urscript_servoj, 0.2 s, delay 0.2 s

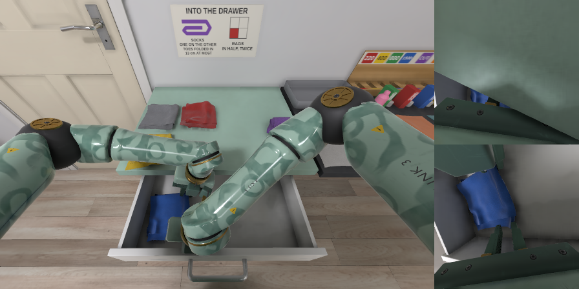R joints 107 -4 -124 118 -148 60 -57, 344 93 682, 14 35 -92, 4 -93 -35, 20. L joints 95 16 -106 99 -144 114 50, 466 99 679, -1 34 -94, 0 -94 -34, 20. Torso joints 165. Base. Head 0 49. Camera 228 0 1192, 66 0 -75, 0 -100 0
servoj([1.8714, -0.0661, -2.1584, 2.0530, -2.5837, 1.0418, -0.9880]) # right
rq_move(209) # right
servoj([1.6577, 0.2741, -1.8505, 1.7241, -2.5059, 1.9920, 0.8687]) # left
rq_move(209) # left
set_torso([0.165])
set_base([0.000, 0.000, 0.0000])
set_head([-0.0014, 0.8503])

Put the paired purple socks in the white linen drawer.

servoj([1.8923, -0.0107, -2.1697, 2.1177, -2.6076, 1.0437, -0.9788]) # right
rq_move(202) # right
servoj([1.6634, 0.2154, -1.8406, 1.6831, -2.4910, 2.0089, 0.8708]) # left
rq_move(202) # left
set_base([0.000, 0.000, -0.0001])
